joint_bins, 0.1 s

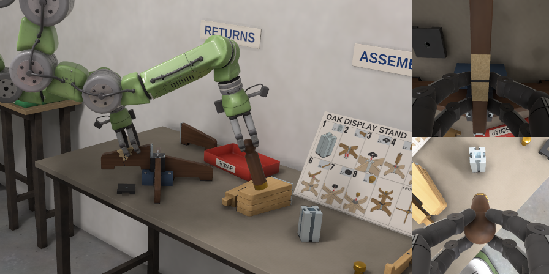R joints 30 -13 73 57 140 119 -128, 515 -452 286, 30 -17 -94, -54 -84 -2, 11, tips 19 -12 145, 18 14 145, -18 16 146, -18 -17 146. L joints -16 -30 50 78 158 93 46, 457 66 108, 29 -18 -94, 52 85 0, 11, tips 18 13 146, 18 -14 146, -18 -14 146, -18 13 146. Torso joints 827. Base. Camera -400 -1489 758, 57 76 -32, 81 -59 5

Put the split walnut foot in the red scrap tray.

128 128 128 128 128 128 128 0 128 128 128 128 128 128 128 128 128 128 128 128 128 125 135 132 123 140 124 0 128 128 128 128 128 128 128 128 128 128 128 128 128 128 128 128
